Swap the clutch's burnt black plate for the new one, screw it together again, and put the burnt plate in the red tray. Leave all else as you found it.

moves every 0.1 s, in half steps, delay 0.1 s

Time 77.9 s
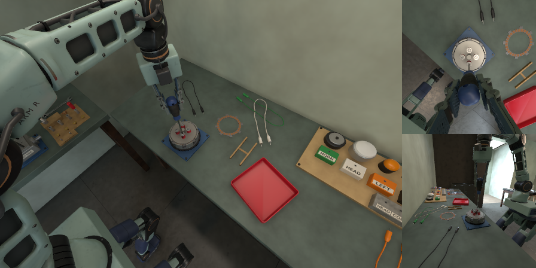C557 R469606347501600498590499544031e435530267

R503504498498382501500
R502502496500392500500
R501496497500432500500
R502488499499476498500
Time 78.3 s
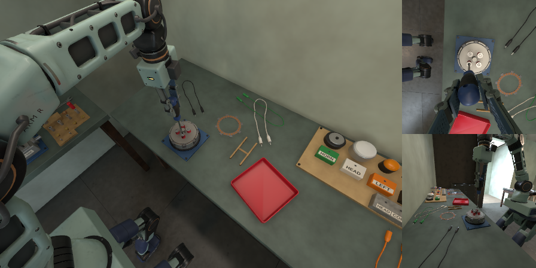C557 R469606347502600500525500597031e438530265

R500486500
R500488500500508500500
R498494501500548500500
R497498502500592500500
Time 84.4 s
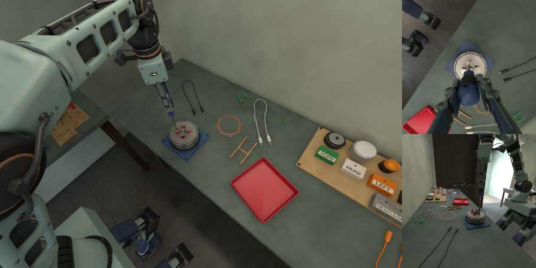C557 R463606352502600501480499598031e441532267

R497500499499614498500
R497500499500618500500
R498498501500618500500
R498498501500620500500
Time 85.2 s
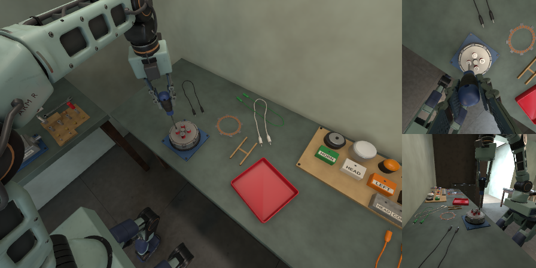C557 R462605352500600498600500508031e434531271

R499500503500620500500
R499500503499620498500
R498500501499620498500
R501500502500618500500
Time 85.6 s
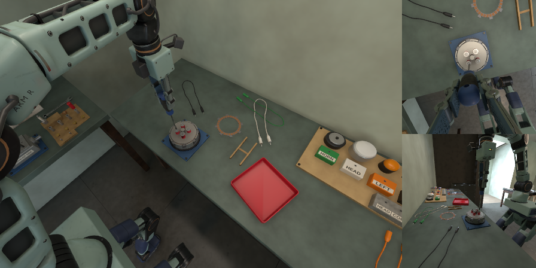C557 R462605352498600499568500426031e431531272

R501498502500618500500
R503498501500620500500
R501498502499618498500
R500498500500618500500
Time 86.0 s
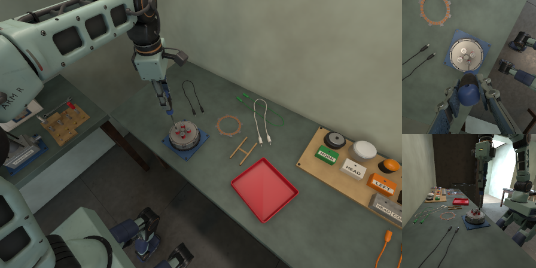C557 R463605353498600501485500401031e428530273

R502500499500618500500
R502500499500618500500
R502500499499600498500
R500500500499578498500
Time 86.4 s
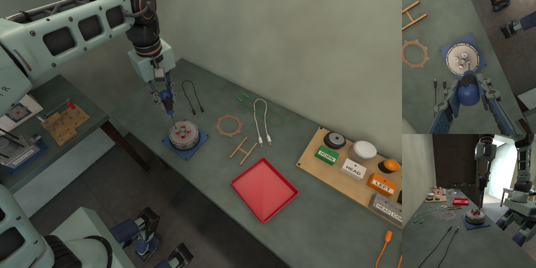C557 R463605353499600502414500449031e424529273

R500508500500544500500
R500516500500516500500
R500512500
R500504500
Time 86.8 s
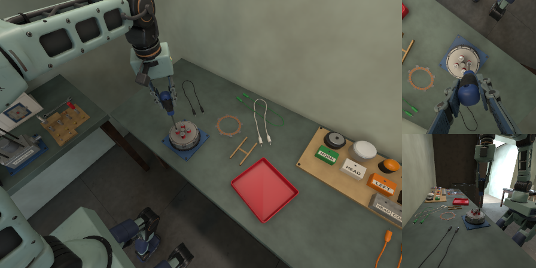C557 R463606353500600503401500484031e423529273

hold
hold
R500502500500452500500
R500504500500404500500
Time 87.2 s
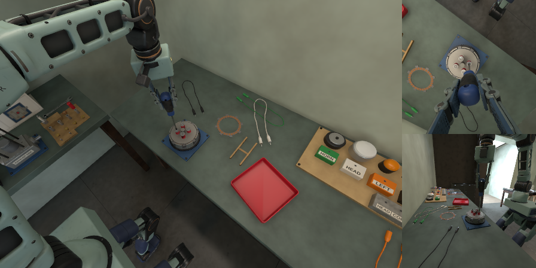C557 R463607353500600503402500480031e423529273

R498504501500386500500e522504497
R498504501500384500500
R500504500500384500500
R499504498500382500500
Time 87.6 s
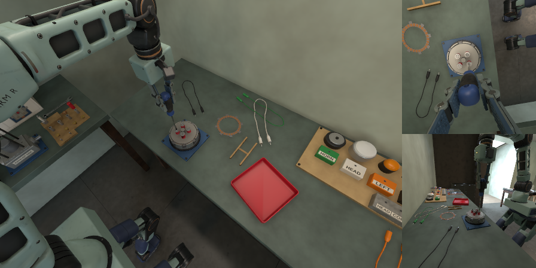C557 R463607353498600502450501414031e427529273

R499504498500384500500
R499504498498384501500
R499504498498382501500
R499504498500382500500
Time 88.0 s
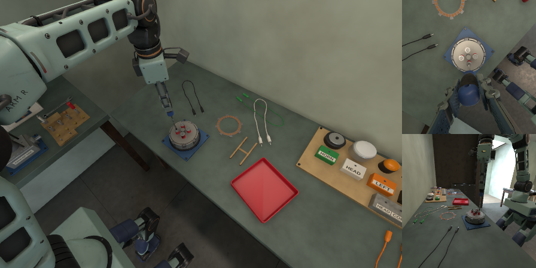C557 R462607353498600500533501406031e429530272

R501504497500384500500
R501504497500384500500
R501504497500384500500
R501504497500384500500
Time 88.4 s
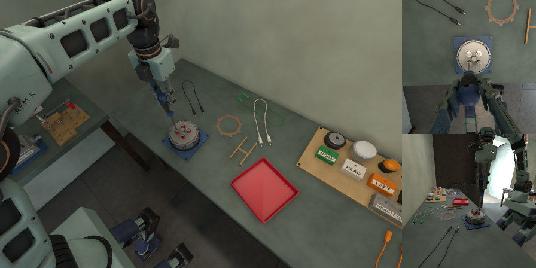C557 R462607352499600499589500454031e432530272

R502504499499384498500
R503502498499382498500e521504492
R503502498500382500500
R503502498500384500500
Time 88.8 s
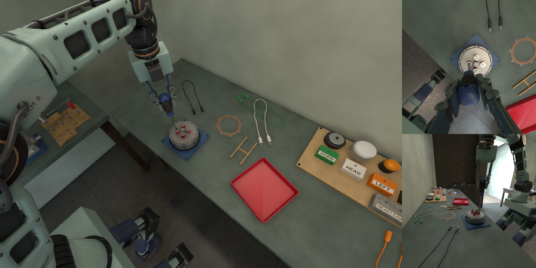C557 R462607352501600499587499549031e435531270

R502502499499386498500
R503502501499384498500
R504502499500384500500
R504502499500394500500
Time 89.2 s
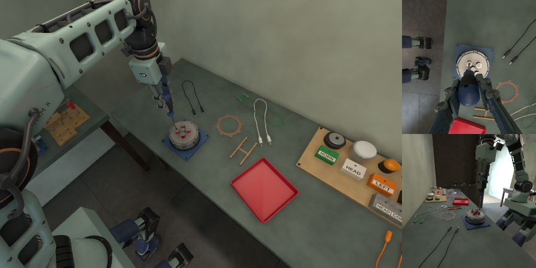C557 R462607352502600500529499596031e438531268

R502494499499432498500
R502486499499484498500
R501486497499546498500
R497494499500594500500
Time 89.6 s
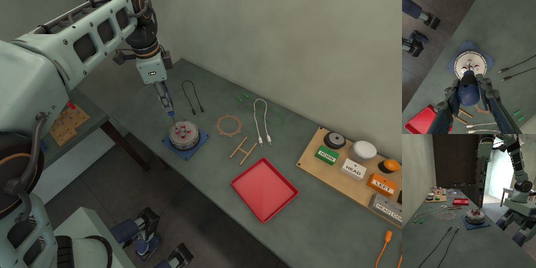C557 R463605352503600501487500599031e441532266

R497498502498614501500
R498498501498618501500
R498500501500620500500
R497500499499620498500
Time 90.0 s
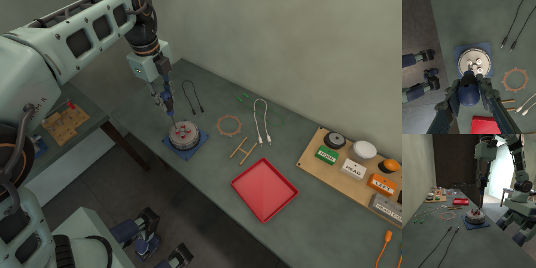C557 R463605352502600499556500583031e437531269

R496500501499618498500
R498498504500620500500e493500507
R499498503500618500500
R500500500500620500500
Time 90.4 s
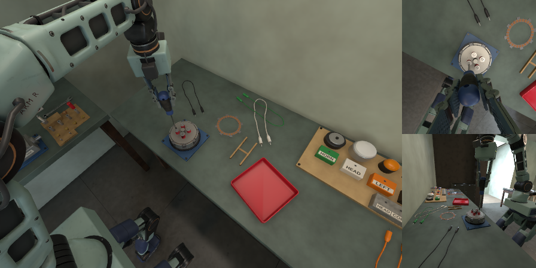C557 R462605352500600498600500497031e434531271

R498500501500620500500
R499498503500620500500
R501500502500618500500
R501500502499618498500
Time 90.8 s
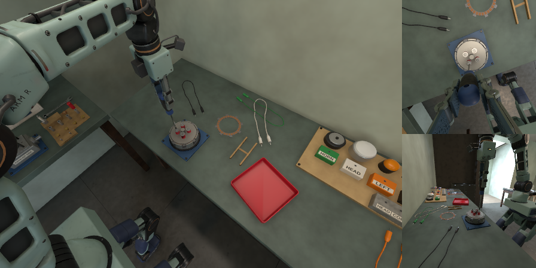C557 R462605352498600499559500419031e431530272

R501498502499618498500
R501498502500618500500
R502498499500618500500
R502500499500620500500
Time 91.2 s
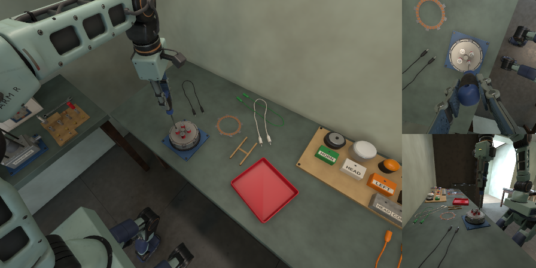C557 R463605353498600500486500401031e428530273

R501500502500618500500
R501500502500616500500
R502498499500598500500
R501500497500580500500
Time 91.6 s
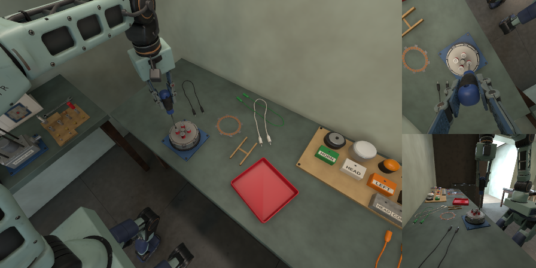C557 R463605353499600502410500457031e424529273

R500508500500544500500
R500516500500516500500
R500514500
hold
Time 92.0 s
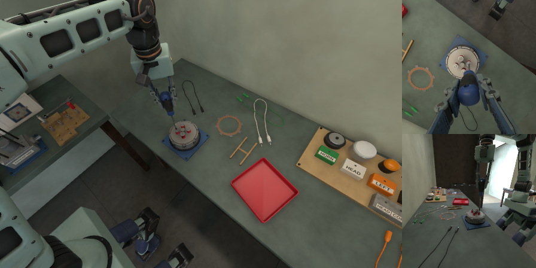C557 R463607353500600503401500485031e423529273

hold
R500502500500452500500e513502498
R498504501500404500500
R500504500500386500500
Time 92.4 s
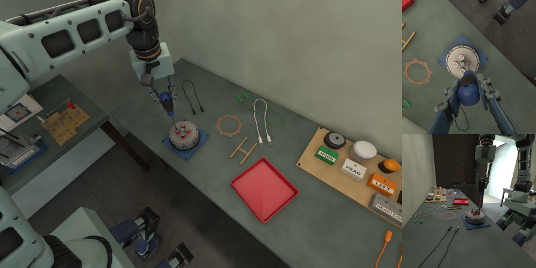C557 R463607353500600503408501461031e424529273

R498504501500384500500
R498504501500382500500
R500504500500382500500
R499504498500386500500
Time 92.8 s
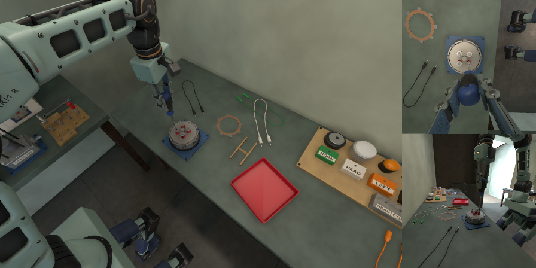C557 R462607353498600501469501405031e427529273

R499504498500382500500
R499502498500382500500
R501502497498386501500
R501502497498384501500
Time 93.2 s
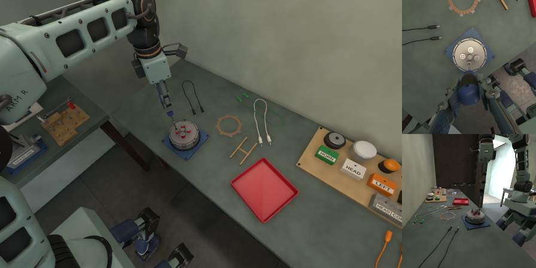C557 R462607352499600500553500415031e430530272

R501502497500384500500e521504495
R501502497500384500500
R501502497498386501500
R502502499498386501500
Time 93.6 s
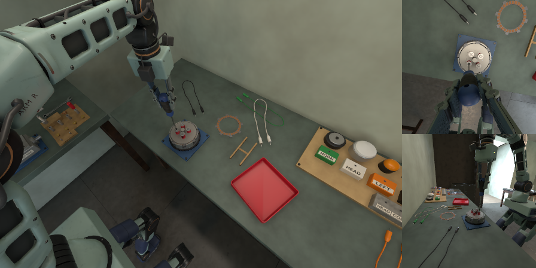C557 R462607352500600499599500486031e433531271

R501502497500386500500
R502502496500384500500
R502502499500386500500
R503502501498384501500
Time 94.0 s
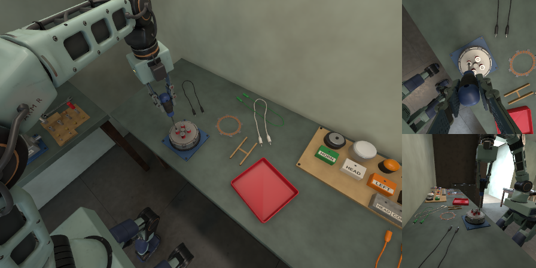C557 R462607352502600500575499566031e435531269

R503502501498384501500
R502502499500386500500e525506490
R502500499500394500500
R502494499500434500500
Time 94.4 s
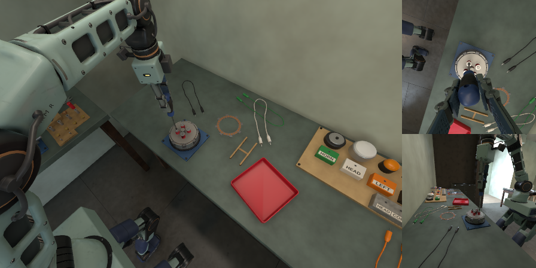C557 R463607352503600501499499600031e440532267

R502486499498484501500
R499486498497546499500
R497496499499594498500
R496498501499614498500
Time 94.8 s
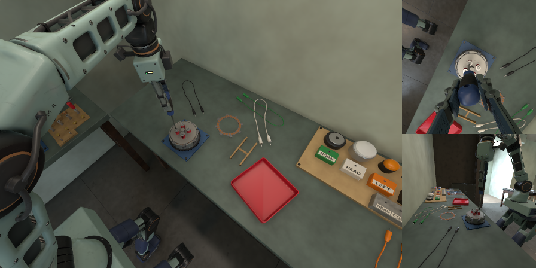C557 R463605352502600500504500600031e440532267

R497498499500620500500
R498500501500620500500
R498500501500618500500
R498498501500618500500
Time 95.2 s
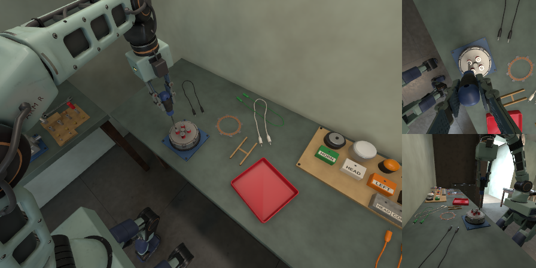C557 R462605352501600498581500559031e436531269

R498498501500616500500
R498498501500618500500
R499500503499618498500
R499500503498620501500
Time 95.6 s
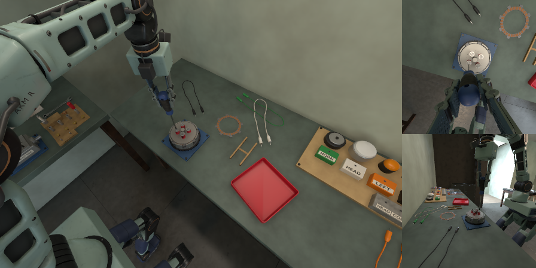C557 R462604352500600498597500475031e432530271

R499500503498620501500e495500503
R501498502500620500500
R501498502499618498500
R498500501500618500500
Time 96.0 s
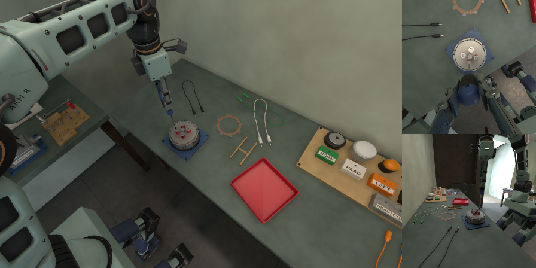C557 R462604352498600499540500408031e430530272

R501500502500620500500
R502498499500618500500
R503498501499618498500
R503500501499618498500
